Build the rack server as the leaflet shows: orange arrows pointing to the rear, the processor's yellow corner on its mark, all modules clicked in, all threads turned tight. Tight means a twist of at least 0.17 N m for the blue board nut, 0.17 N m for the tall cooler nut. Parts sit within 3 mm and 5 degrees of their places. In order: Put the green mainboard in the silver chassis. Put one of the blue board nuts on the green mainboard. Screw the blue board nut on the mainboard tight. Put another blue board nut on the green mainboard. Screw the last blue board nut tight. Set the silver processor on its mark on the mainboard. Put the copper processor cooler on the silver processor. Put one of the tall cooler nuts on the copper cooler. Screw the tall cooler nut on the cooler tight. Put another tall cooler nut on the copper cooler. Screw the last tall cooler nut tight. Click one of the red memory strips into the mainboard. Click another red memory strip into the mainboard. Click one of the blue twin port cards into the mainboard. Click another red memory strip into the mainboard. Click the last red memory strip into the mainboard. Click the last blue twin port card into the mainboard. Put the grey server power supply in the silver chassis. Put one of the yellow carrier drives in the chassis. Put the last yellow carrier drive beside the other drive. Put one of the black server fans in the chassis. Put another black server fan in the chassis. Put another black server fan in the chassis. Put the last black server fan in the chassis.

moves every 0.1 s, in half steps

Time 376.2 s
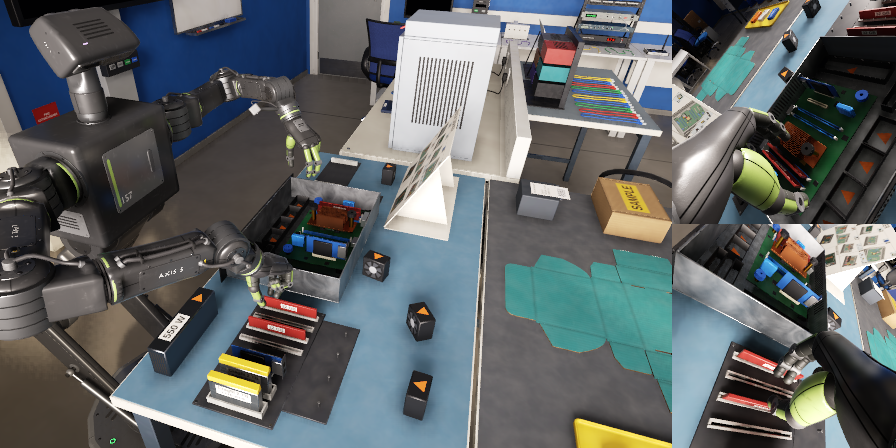C534 R468664421504600494553502585021t515528624i523565625m506564625r490540566l478539559e400605356 L481644529501600500430501571064t515496625i524419625m506415625r490460566l479461560e415609606

R440472422503536501500 L496518394499534498500t500489500i500512500m500512500
R440468424503536501500 L498516394500534500500t500490500i500512500m500512500
R441470424503536501500 L498518394500534500500t500491500i500512500m500512500e593500450
R442470422503536501500 L498518394499534498500t500490500i500511500m500512500e593500443
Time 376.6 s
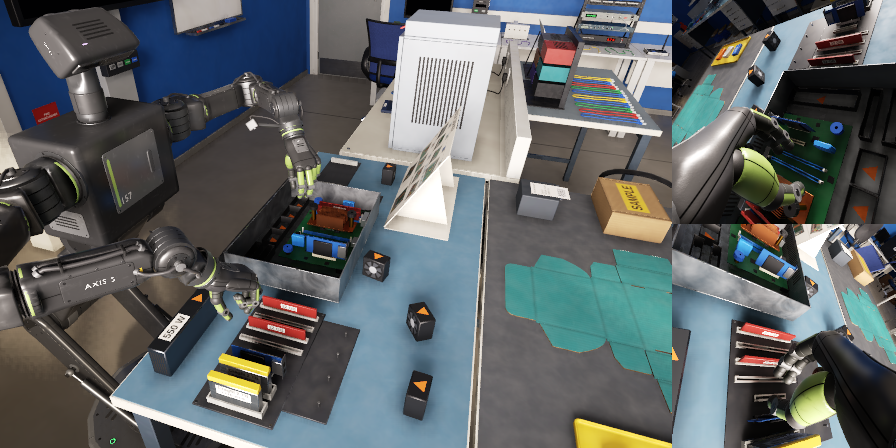C534 R455658404503600496575501567021t515528624i523565625m506564625r490540566l478539559e378604347 L481649505501600500450501587037t515483625i524433625m506429626r490460566l479461560e435610597

R442470422503536501500 L496518394499534498500t500490500i500505500m500511500e587500437
R439470425503536501500 L496518394500534500500t500489500i500504500m500506500e585506429
R441468424502536499500 L498518394498534501500t500498499m500501499e580508420
R441470424501536502500 L497518396498534501500t500493498i499505499m500504498r500500499l500500499e573510412
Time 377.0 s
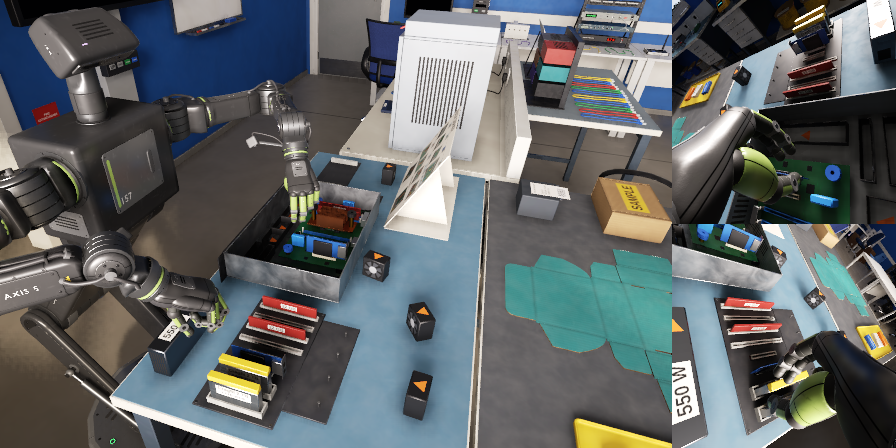C534 R443652387502600497590500544021t515528624i523565625m506564625r490540566l478539559e355606345 L480653482500600499475501597021t515474624i524438625m506437625r490460566l479461559e454611581

R441470426503536501500 L497516396499534498500t500498500i500501500m500501500r500500501l500499500e565510408
R441470426502534499500 L499518396499534498500t500491498i499503499m500504499r500500499l500500499e558514404
R441470424502534499500 L499518396498534501500t501487497i499505498m500505498r500500497l500500497e549514403
R441470426503536501500 L497518398498534501500t500499500i500499500m501500500r500499500l500500501
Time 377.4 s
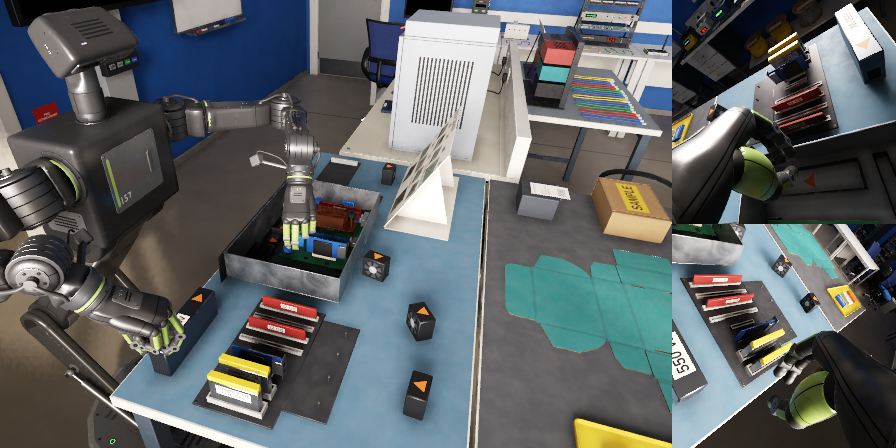C534 R430646370501600499598499518021t515528624i523565625m506564625r490540566l478539559e335611349 L480657458500600499501501600005t516463622i523443624m506442623r490460564l479461557e467613559

R445472433501534502500 L497520398497534499500t500498500i500501500m500501500r500499500l500499500
R452474442500530500500 L498518400497534499500t499505502i501496501m500496502r500500502l500500502
R466480458500520500500 L500518412499530498500t500498500i500501500m500501500
R480486475500512500500 L499516429499524498500t500503501i501497501m500498501
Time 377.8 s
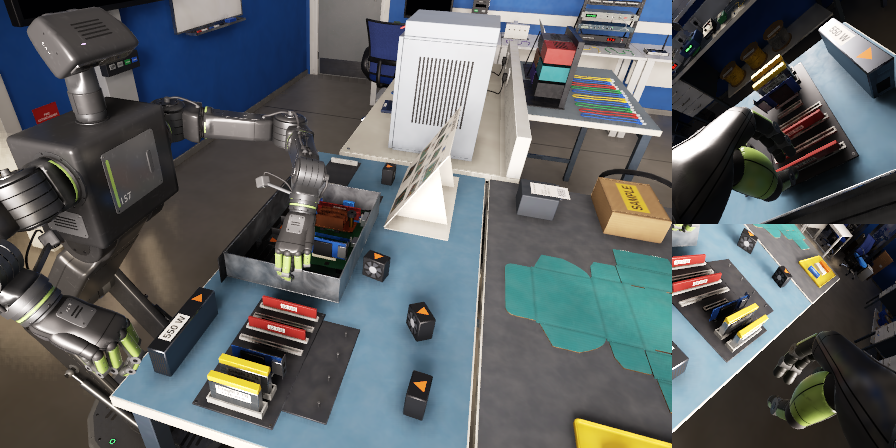C534 R421641359501600499600499499021t515528624i523565625m506564625r490540566l478539559e325615354 L480662437500600499525501597010t515465623i523441625m506440625r490460566l479461559e472618536

R491492490500506500500 L498520454498516501500t500502501
L499528477498508501500e499510471
L500534494e498514488
L501538502499500498500e497520497
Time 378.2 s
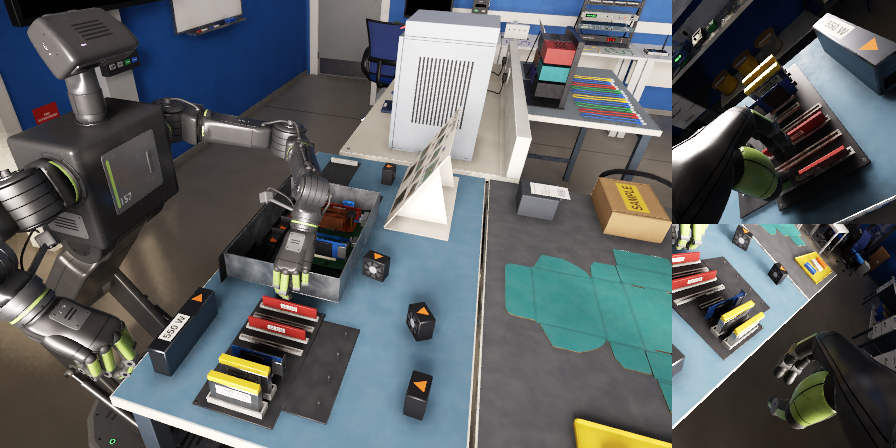C534 R420641358501600499600499497021t515528624i523565625m506564625r490540566l478539559e324616354 L480669432500600499530501595014t515468624i524439626m506439625r490460566l479461559e472621528

L499534503e497520497
L496524501e497514499
L496510501e499504498
L499502503
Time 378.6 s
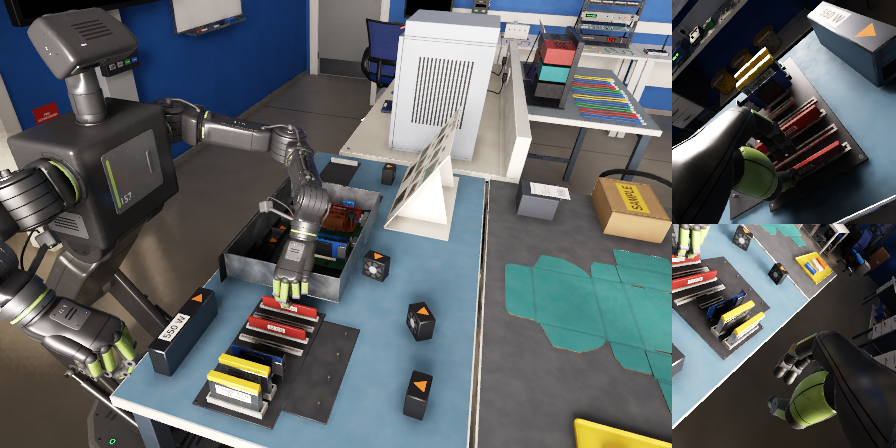C534 R420641358501600499600499497021t515528624i523565625m506564625r490540566l478539559e324616354 L480674432500600499530501595014t515468624i524439626m506439625r490460566l479461559e472624528

hold
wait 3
R499498504 L499498504
R500498506
L499496504
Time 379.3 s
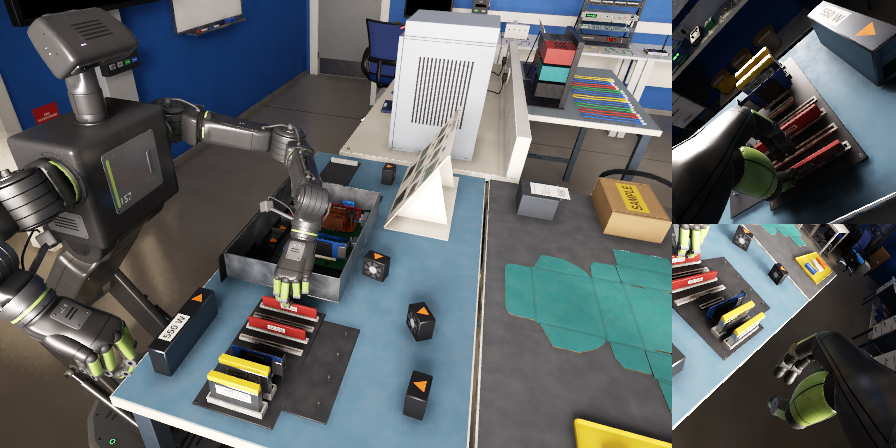C534 R421641358501600499600499497021t515528624i523565625m506564625r490540566l478539559e324616354 L480674432500600499530501595014t515468624i524439626m506439625r490460566l479461559e472624528

hold
hold
hold
L499502503
L499506503
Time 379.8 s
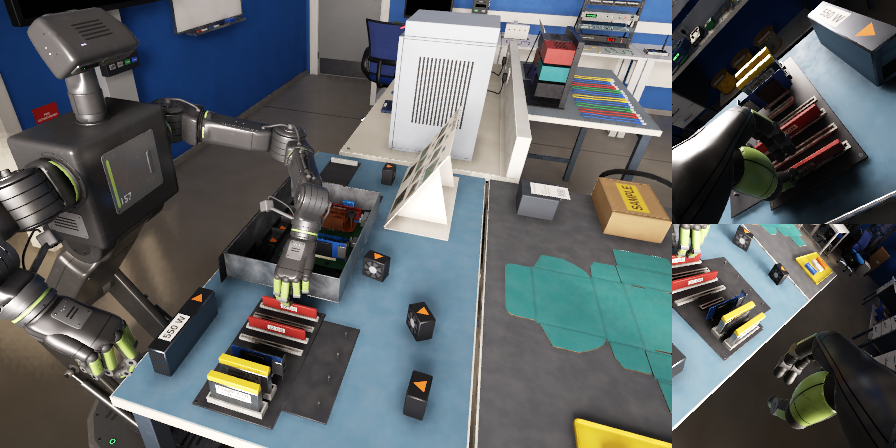C534 R421641358501600499600499497021t515528624i523565625m506564625r490540566l478539559e324616354 L480674432500600499530501595014t515468624i524439626m506439625r490460566l479461559e472624528

L499512503
L501516502502500499500
L501518502
L501518502502500499500
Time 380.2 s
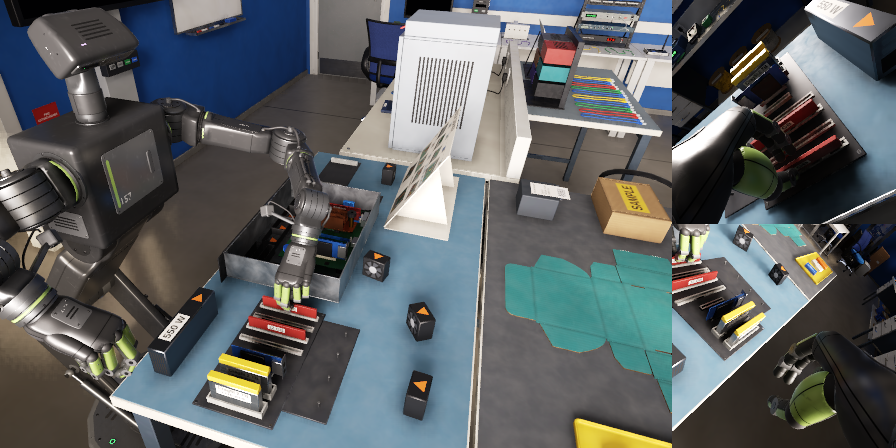C534 R421641358501600499600499497021t515528624i523565625m506564625r490540566l478539559e324616354 L480677432500600500530500595014t515468624i524439626m506439625r490460566l479461559e471626527

L499512503
L499506503
L499502503
hold
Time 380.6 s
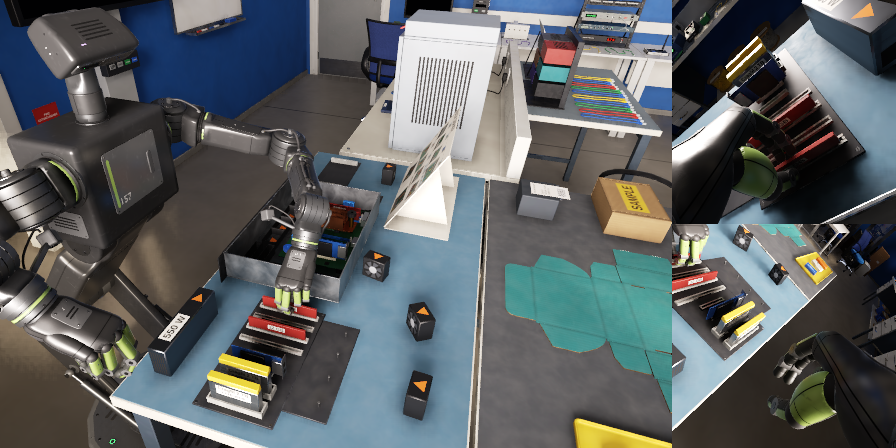C534 R421641358501600499600499497021t515528624i523565625m506564625r490540566l478539559e324616354 L480680432500600501530499595014t515468624i524439626m506439625r490460566l479461559e471627527

hold
L499498503t500494500i500506500m500505500
hold
Lt500494500i500506500m500505500
Lt500495500i500506500m500505500
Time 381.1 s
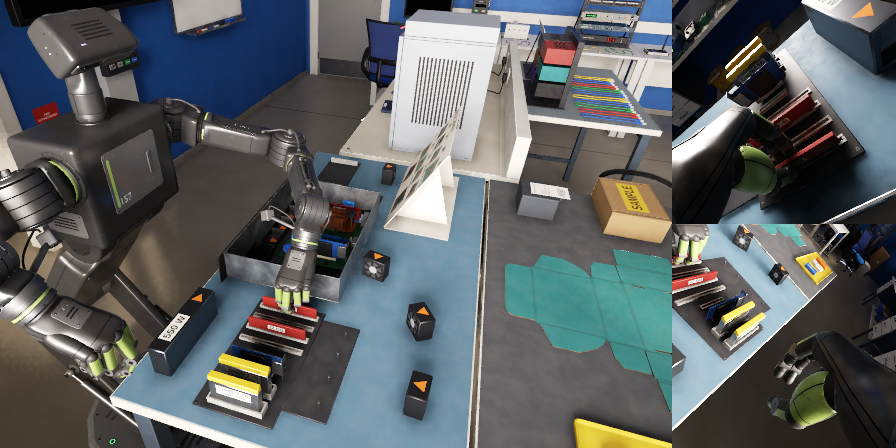C534 R421641358501600499600499497021t515528624i523565625m506564625r490540566l478539559e324616354 L480680432500600500530499595005t515463625i524444626m506443625r490460566l479461559e471627527

Lt500500499i500502500m500505500
Lt500496499i499503499m500501499
Lt501488495i498505497m500503497r500499498l500500498
Lt502481493i498507496m500505496r500500497l501500497
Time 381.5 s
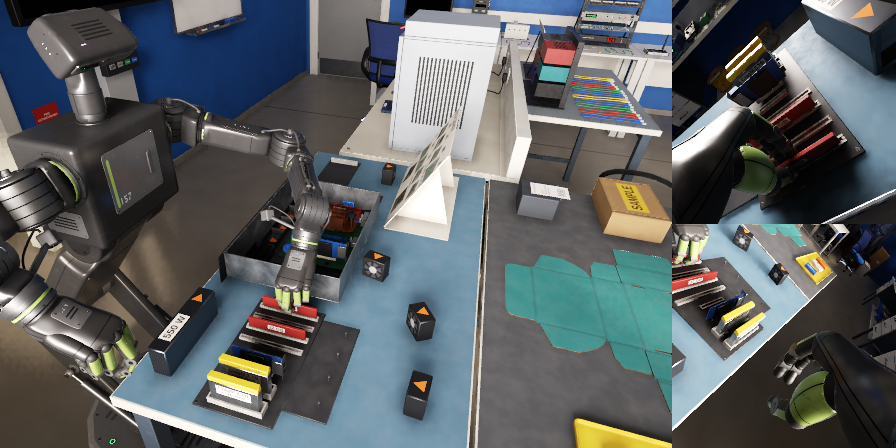C534 R421641358501600499600499497021t515528624i523565625m506564625r490540566l478539559e324616354 L480680432500600501530499595003t515463625i524445626m506445625r490460565l479461559e471627527

Lt502481493i498508496m499507496
Lt502483494i498509497r500500497l501499497
Lt502484494r500500497
Ll500500498
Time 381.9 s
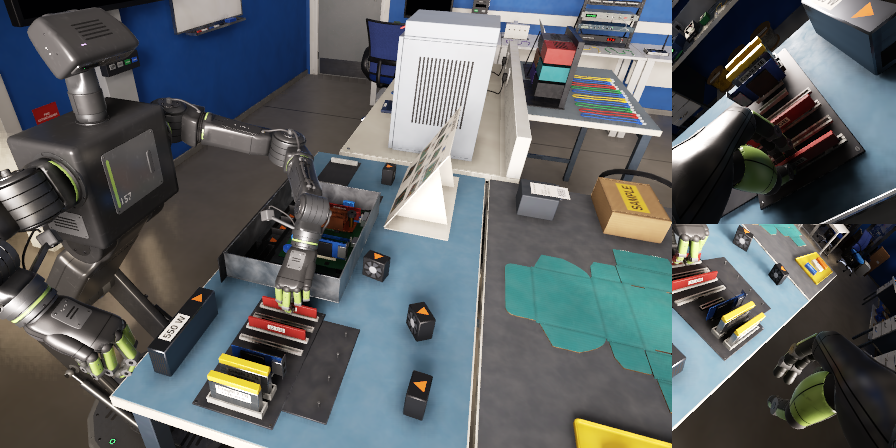C534 R421641358501600499600499497021t515528624i523565625m506564625r490540566l478539559e324616354 L480680432500600501530499595001t515461624i524445626m506445625r491460561l479460555e471627527

L499496503i498510496r500500497l500500498
L499492503499502498500
L499486503r499499497l500499498
L500468506
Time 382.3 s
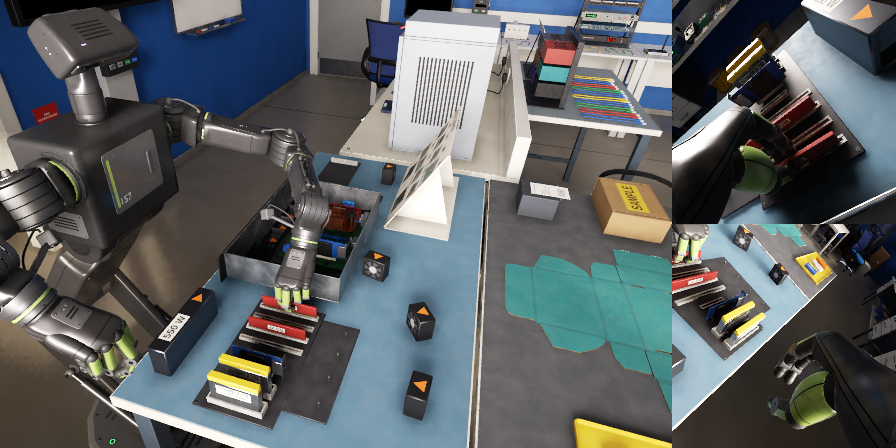C534 R421641358501600499600499497021t515528624i523565625m506564625r490540566l478539559e324616354 L480679432501600500531499595001t515461624i525445626m506445625r490460559l479460553e471626527

L502450512
L505432523r500499499l500499499
L508422537501500497500e507454527
L511420555
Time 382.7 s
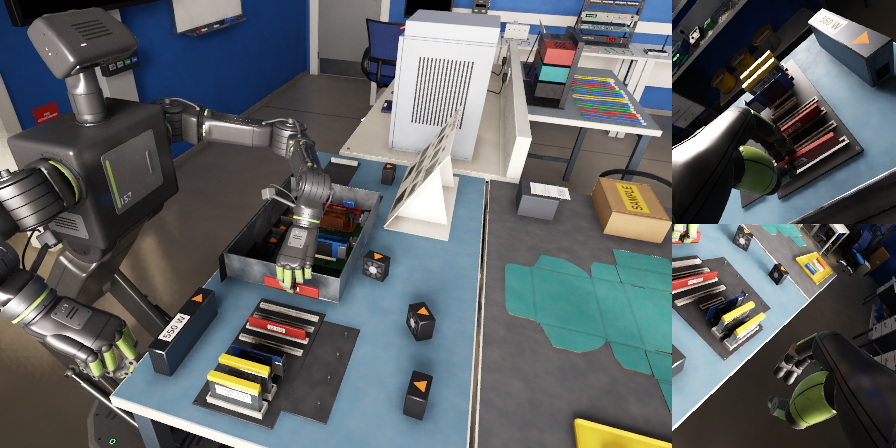C534 R421641358501600499600499497021t515528624i523565625m506564625r490540566l478539559e324616354 L482665437502600501531499595001t515461624i525446625m506445625r490459557l478459552e472619532

L515428567501500497500r500499499l500499499
L519448580501500496500
L523468591501500496500
L523486600501500496500e482492581
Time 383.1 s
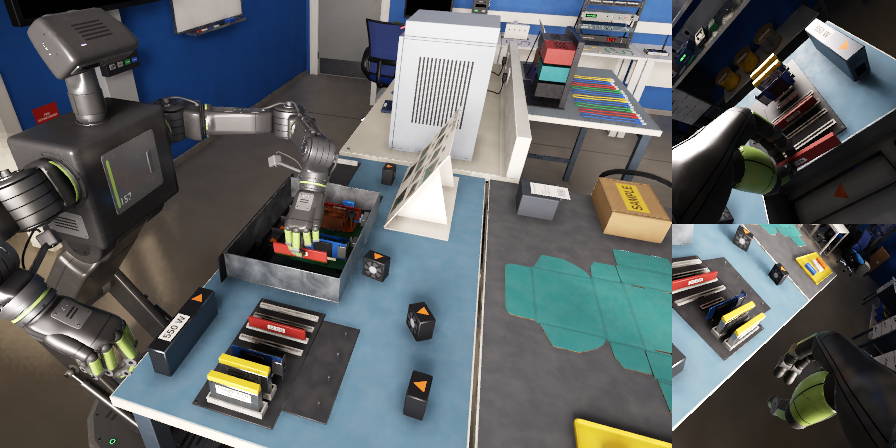C534 R421641358501600499600499497021t515528624i523565625m506564625r490540566l478539559e324616354 L486654454505600501530497595001t515461624i525446625m506445625r490458556l478458551e471614546

L524496602501500496500e478496576
Re500504500 L524500602501500496500e472498578
L524502602501500496500
L524508603
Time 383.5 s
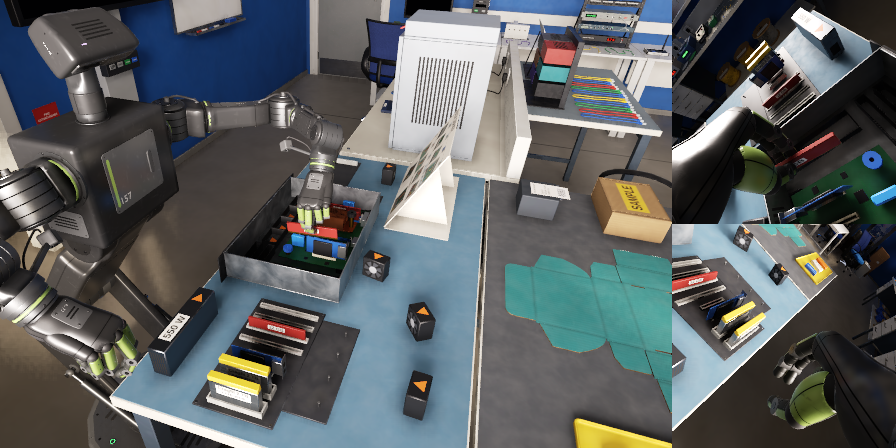C534 R421641358501600499600499497021t515528624i523565625m506564625r490540566l478539559e324616354 L492654476509600501530496595001t515461624i525446625m506445625r490458556l478458551e465614564

L524506602501500496500
L523512600503498495500
L521512594501500496500
L518514576501500497500
